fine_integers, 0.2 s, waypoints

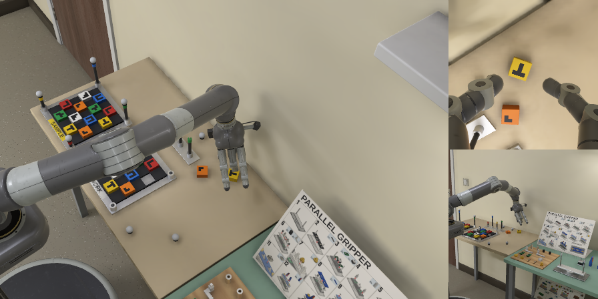R 766 -196 119, 13 -15 -98, -63 -78 4, 50, tips 0 -38 176, 30 125 157, 0 36 178, -30 124 157. Base. Camera 18 -880 1476, 43 43 -79, 75 -66 5
76557,-19551,11864,28570,-9991,2675,4993,0,-3767,17612,3034,12478,15696,0,3555,17838,-3034,12439,15710,0,0,0

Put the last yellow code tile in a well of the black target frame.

76694,-19596,7533,27343,-12488,2573,4983,0,-3778,17607,3034,12413,15746,0,3564,17832,-3034,12397,15785,4,-3,2
